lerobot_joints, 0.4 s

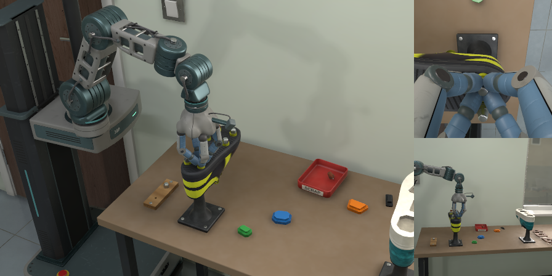R joints 50 -39 22 87 0 72 129, 570 -206 228, 0 0 -100, -77 -64 0, 7, tips 0 -13 156, 13 0 157, 0 12 157, -12 0 157. Torso joints 563. Base. Camera 1162 -1353 1157, -37 74 -56, 91 41 -5
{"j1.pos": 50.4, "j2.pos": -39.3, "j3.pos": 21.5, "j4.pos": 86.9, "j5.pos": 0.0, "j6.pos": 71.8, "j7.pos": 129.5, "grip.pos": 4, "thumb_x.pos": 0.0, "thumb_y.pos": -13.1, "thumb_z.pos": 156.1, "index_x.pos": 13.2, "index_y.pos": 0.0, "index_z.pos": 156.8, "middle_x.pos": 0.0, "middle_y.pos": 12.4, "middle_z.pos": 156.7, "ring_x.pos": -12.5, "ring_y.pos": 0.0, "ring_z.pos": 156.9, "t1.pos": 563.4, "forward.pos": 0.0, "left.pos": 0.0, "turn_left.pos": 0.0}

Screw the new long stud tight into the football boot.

{"j1.pos": 48.6, "j2.pos": -36.9, "j3.pos": 20.8, "j4.pos": 87.8, "j5.pos": -0.3, "j6.pos": 71.5, "j7.pos": 160.0, "grip.pos": 0, "thumb_x.pos": 0.0, "thumb_y.pos": -14.2, "thumb_z.pos": 156.1, "index_x.pos": 14.3, "index_y.pos": 0.0, "index_z.pos": 156.8, "middle_x.pos": 0.0, "middle_y.pos": 13.5, "middle_z.pos": 156.7, "ring_x.pos": -13.5, "ring_y.pos": 0.0, "ring_z.pos": 156.9, "t1.pos": 563.1, "forward.pos": 0.1, "left.pos": 0.0, "turn_left.pos": 0.0}
